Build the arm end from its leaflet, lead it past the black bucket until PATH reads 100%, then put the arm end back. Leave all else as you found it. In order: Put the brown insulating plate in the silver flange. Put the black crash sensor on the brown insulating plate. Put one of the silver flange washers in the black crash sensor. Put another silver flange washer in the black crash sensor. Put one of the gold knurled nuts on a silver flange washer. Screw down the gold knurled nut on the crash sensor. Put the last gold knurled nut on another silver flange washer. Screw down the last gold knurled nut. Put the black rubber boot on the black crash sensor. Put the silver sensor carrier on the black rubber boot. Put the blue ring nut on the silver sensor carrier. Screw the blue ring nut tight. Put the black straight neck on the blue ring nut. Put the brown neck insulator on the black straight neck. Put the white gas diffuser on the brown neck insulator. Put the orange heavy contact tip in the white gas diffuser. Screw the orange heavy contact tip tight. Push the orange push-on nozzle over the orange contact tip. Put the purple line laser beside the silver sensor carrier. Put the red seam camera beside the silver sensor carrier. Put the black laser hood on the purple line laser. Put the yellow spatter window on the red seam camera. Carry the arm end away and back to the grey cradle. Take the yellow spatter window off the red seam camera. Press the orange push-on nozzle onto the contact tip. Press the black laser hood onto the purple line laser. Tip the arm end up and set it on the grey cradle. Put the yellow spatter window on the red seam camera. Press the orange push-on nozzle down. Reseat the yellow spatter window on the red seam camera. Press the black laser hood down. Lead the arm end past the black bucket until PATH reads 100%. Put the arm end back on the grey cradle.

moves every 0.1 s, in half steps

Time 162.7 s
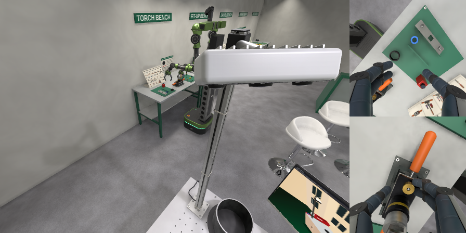C536 R528745873500600500598500482041t500459645i512517647m488517647e628665866 L476719797500600500400500498061t500540646i512461647m488461647e578665778

R503500499500506500500t500512500i500501500m500501500
R502500501500534500500t500512500m500501500
R502500501500566500500t500512500i500501500
R502500501500596500500t500512500
R502498501502614501500t500512500
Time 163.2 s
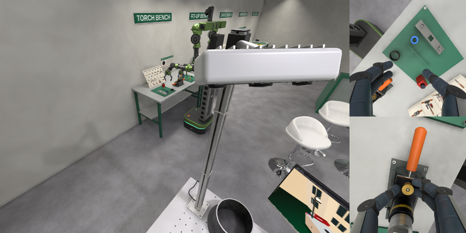C536 R528745873501600500591499458023t500477646i512517647m488517647e627665866 L476719797500600500400500498061t500540646i512461647m488461647e578665778

R502498501502622501500t500506498i500494498m500494498
R501498503502624501500t500510495i500489496m500488496
R503498502502598501500t500507496i500492497m500492497
Rt500502499i500500499m500500499
R502498501502502501500t500497501i500506501m500506501
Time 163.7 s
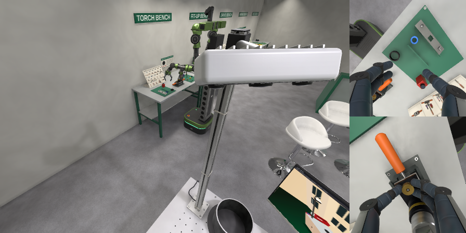C536 R528745873500600500543500410017t500481644i512515646m488515646e618663864 L476719797500600500400500498061t500540646i512461647m488461647e578665778

R502498501502446501500t500496501i500507501m500507501
R500498500500404500500t500496501i500507501m500506501
R501498498500384500500i500504500m500503500
R501498498500378500500t500499500i500501500
R500498500501382503500
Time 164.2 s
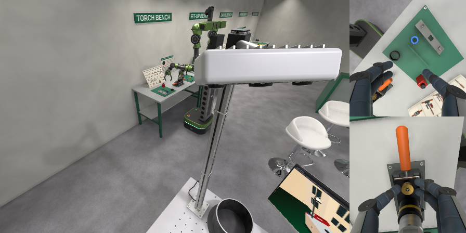C536 R529745873502600500582498442028t500477645i512523646m488522647e625664865 L476719797500600500400500498061t500540646i512461647m488461647e578665778

R499498502499402504500t500508500i500491500m500493500
Rt500503499i500498499m500497499
Rt500513495i500490497m500489497
R500498500t500522489i500484493m500482493
R503498499500514500500t500529484i500478491m500477490
